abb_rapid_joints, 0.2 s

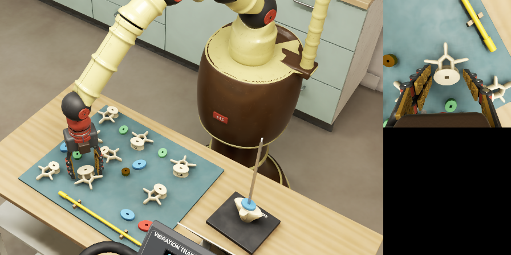R joints 16 47 13 76 0 44 -72, 703 -187 37, -1 0 -100, 83 -55 -1, 68. Torso joints 190. Base. Camera 1500 678 1417, -60 -37 -72, -57 82 5
MoveAbsJ [15.5,47.2,12.9,76.0,-0.2,44.1,-71.8], vmax, fine, tool0;
g_MoveTo 68.3;
Set_torso [190.3];
Set_base [0.0,0.0,0.0];

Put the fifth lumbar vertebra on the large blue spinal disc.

MoveAbsJ [15.5,47.3,13.0,76.1,-0.1,43.8,-71.8], vmax, fine, tool0;
Set_base [-0.1,0.0,0.0];
